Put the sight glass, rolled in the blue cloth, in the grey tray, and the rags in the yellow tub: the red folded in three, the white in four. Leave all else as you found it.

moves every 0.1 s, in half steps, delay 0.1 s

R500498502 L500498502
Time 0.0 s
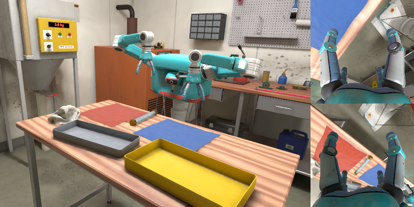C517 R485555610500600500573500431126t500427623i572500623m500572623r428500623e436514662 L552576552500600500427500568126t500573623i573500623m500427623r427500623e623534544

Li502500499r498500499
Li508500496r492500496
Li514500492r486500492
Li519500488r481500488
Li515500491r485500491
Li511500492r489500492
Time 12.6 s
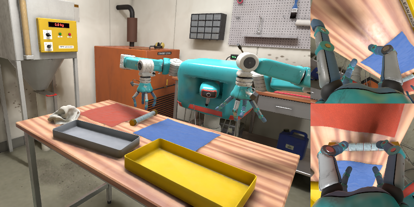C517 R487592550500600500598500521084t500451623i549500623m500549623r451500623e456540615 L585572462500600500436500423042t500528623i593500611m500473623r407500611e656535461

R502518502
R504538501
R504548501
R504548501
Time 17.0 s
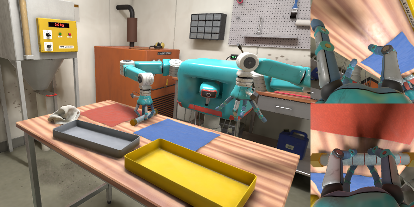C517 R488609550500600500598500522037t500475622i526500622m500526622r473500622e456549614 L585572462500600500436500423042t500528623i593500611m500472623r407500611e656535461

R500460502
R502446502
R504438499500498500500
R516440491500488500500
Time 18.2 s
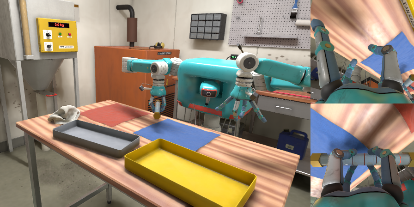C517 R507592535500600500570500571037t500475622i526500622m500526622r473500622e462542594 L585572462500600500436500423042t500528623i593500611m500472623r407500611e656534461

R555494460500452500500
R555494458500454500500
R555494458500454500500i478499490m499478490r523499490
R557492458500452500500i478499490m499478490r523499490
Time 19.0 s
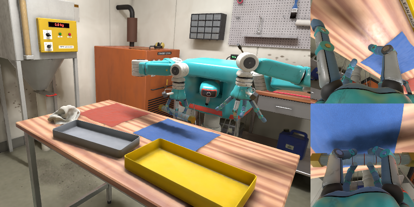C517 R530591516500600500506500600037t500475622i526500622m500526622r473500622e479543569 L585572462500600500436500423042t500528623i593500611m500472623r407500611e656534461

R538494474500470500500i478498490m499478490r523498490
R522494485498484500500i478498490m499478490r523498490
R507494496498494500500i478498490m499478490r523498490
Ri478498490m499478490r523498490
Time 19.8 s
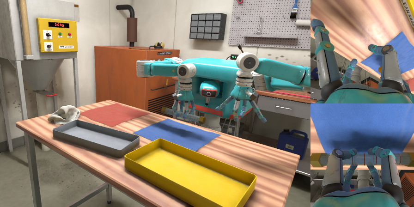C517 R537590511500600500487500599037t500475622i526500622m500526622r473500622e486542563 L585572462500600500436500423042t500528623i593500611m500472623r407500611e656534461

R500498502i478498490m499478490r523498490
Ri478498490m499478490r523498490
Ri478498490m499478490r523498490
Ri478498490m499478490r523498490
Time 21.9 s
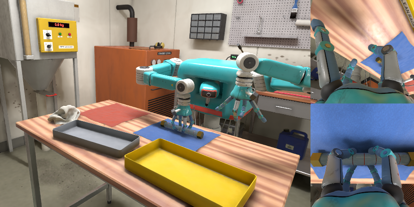C517 R536609512500600500487500599042t500472623i528500623m500528623r471500623e486552564 L585572462500600500436500423042t500528623i593500611m500472623r407500611e656535461

Rt500483500i518500500m500518500r483500500
Rt500486500i514500500m500515500r486500500
Rt500491500i509500500m500509500r491500500
Rr497500500
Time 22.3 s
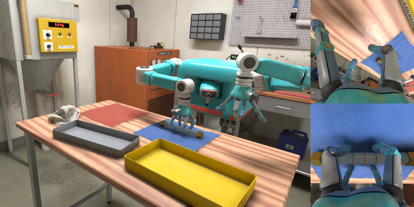C517 R536609512500600500487500599070t500458623i541500623m500541623r458500623e486552564 L585572462500600500436500423042t500528623i593500611m500472623r407500611e656535461

hold
hold
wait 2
R502478502
R502458502
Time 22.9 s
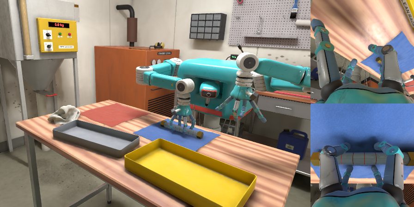C517 R536609512500600500487500599075t500456623i544500623m500544623r455500623e486552564 L585572462500600500436500423042t500528623i593500611m500472623r407500611e656535461

R502442502
R500436502
R500440502
R500452500
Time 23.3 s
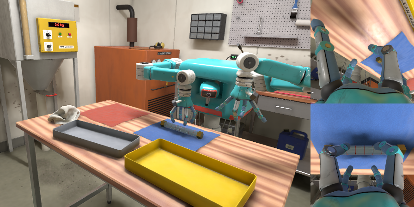C517 R536596512500600500487500599075t500456623i544500623m500544623r455500623e486546563 L585572462500600500436500423042t500528623i593500611m500472623r407500611e656535461

R500472500
hold
hold
hold
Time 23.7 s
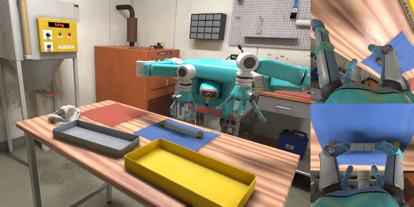C517 R536592511500600500487500599075t500456623i544500623m500544623r455500623e486543563 L585572462500600500436500423042t500528623i593500611m500472623r407500611e656535461

R502498502t500499501i503500501m500502501r497500501
Rt500492502i514500501m500508502r488500501
Rt500483502i534500497m500518502r467500496
Rt500479501i542500489m500523500r459500490
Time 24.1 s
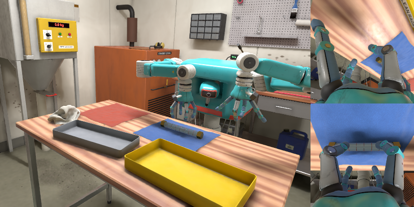C517 R536592511500600500487500599080t500454624i548500624m500547624r452500624e486543563 L585572462500600500436500423042t500528623i593500611m500472623r407500611e656535461

Rt500481499i534500488m500521498r467500489
Ri521500489r480500490
Rt500492498i512500492r490500493
Rt500496498i507500495r493500495
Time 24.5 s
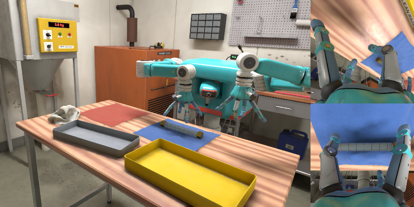C517 R536592511500600500487500599126t500430624i592500612m500572624r410500614e486543563 L585572462500600500436500423042t500528623i593500611m500472623r407500611e656535461

Rt500499499r494500496
R494498511500504500500t500505500m500495500 L502502510
R483498526500512500500t500506500 L503512526
R468498545500522500500t500512500m500489500 L503524546500498500500
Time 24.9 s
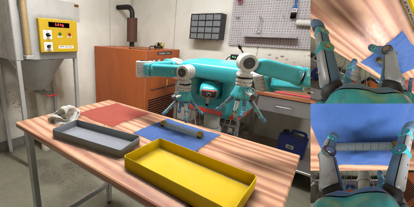C517 R535592513500600500489500599126t500430623i595500610m500570624r404500609e485543564 L585573463500600500436500423042t500528623i593500611m500472623r407500611e656535461

R456496566500532500500t500511500m500489500 L503536567500496500500
R450498577500538500500t500509500m500489500e437496564 L502542579
R451500579500542500500t500506500m500490500 L497546586500496500500
R460502573502544500500t500505500m500490500 L485546587
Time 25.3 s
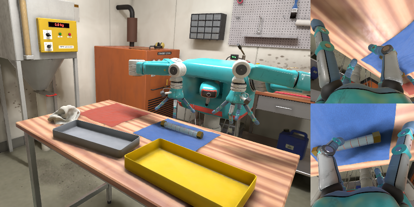C517 R526592527500600499514501599101t500442623i595500610m500557624r405500610e474543574 L585581478500600500438500422042t500528623i593500611m500472623r407500611e655537461

R472506563502546500500t500505500m500490500 L474544585
R483508555502544500500t500506500m500489500 L463540581e425522491
R493510546500542500500t500507500m500489500 L456536576
R499510537500536500500t500508500m500489500 L460528565
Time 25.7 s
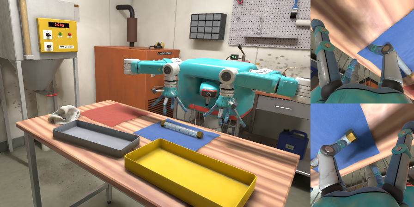C517 R521594540500600500546500589083t500449623i595500610m500545624r405500610e466544586 L579591495501600500439500421042t500528623i593500611m500472623r407500611e643543459

R501508526500528500500t500508500m500488500 L469520549
R501502514500518502500t500507500m500487500 L481512528
Rt500510500m500494500 L492504512
R502498502t500512500m500494500
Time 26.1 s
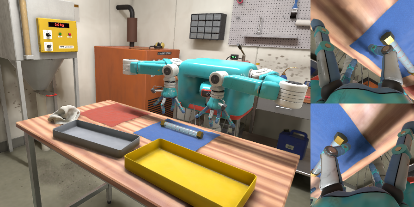C517 R520596545500600500561500579060t500458623i595500610m500532624r405500610e464544590 L573596505501600500439500421042t500528623i593500611m500472623r407500611e630547459

Rt500512500
Rt500503499i501500499m500491498r499500499
Rt500503500m500499500
R500500502t500503500i502500498r498500498 L502500502
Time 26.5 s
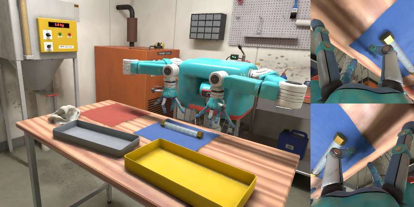C517 R520596545500600500561500579043t500469623i595500610m500526623r405500610e464544589 L573596504500600500439500421042t500528623i593500611m500472623r407500611e629547459

R502516502m500503500 L502518502
R502536502t500502500m500501500 L502538500
R502548502 L502548500
R503550504 L502550500
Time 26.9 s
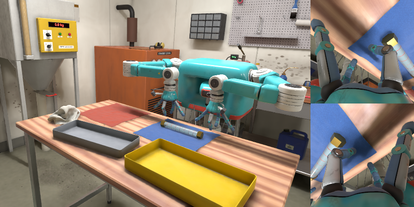C517 R521601545500600500561500579042t500472623i595500610m500528623r406500610e464547589 L573601504501600500439500421042t500528623i593500611m500472623r407500611e630550459

R503542504 L500540502
R502530502 L500530502500500502500
R500522500500500500500 L500524502
R500520502 L502520500
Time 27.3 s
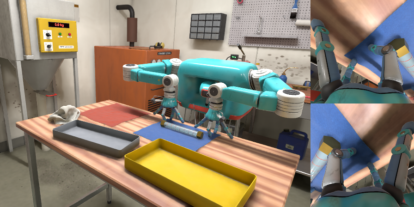C517 R521610545500600500561500579042t500472623i595500610m500528623r406500610e464553589 L573610504500600500439500421042t500528623i593500611m500472623r407500611e630556460

R500512502 L502516502
L502516500
Rm500501501 Lt500498499i503500497m500502500r497500497
Rm500501501 Lt500494499i501500499m500507499r499500499
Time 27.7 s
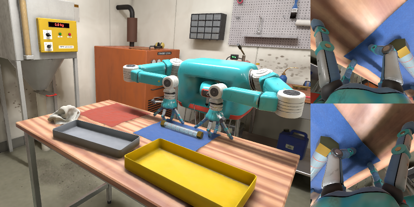C517 R521611545500600500561501579042t500472623i595500610m500527622r406500610e464554590 L573610504499600500439499421042t500528623i593500611m500472622r407500611e631556460

Rm500502501 Lt500491498i498500502m500512497r502500502
L502510502t500490497i496500503m500513496r504500503
Rt500504500i502500498m500498501r498500498 L505506503t500490497i496500503m500513496r504500503
Rt500504500 Lt500485494m500520490
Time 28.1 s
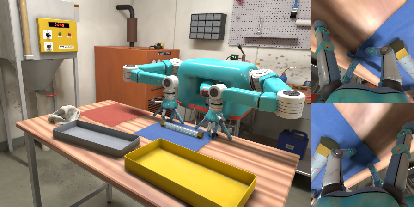C517 R521611545500600500561500579042t500472623i595500610m500528622r406500610e464554590 L573611504499600499439499421021t500518619i589500614m500484618r411500614e631557460

Rt500504500m500497501 Lt500484493i496500503m500521488r504500503
Rt500504500m500497501 Lt500486493i495500503m500517489r505500503
Rt500504500m500497501 L500498500t500490495i496500502m500513493r504500502
Rt500504500m500497501 Lt500489495i498500501r502500501
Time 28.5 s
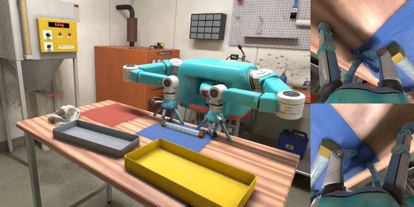C517 R521611545500600500561501579035t500476623i594500610m500525622r406500610e464554590 L573611504499600500439500421000t500508616i585500618m500496613r415500617e631557460

Rt500504500m500497501 Lt500488494i496500502m500515492r504500502
Rt500504500m500497501 Lt500486493i495500503m500516491r505500503
Rt500504500 Lt500484491m500518489
Rm500498501 Lt500483490i496500502m500519488r504500502
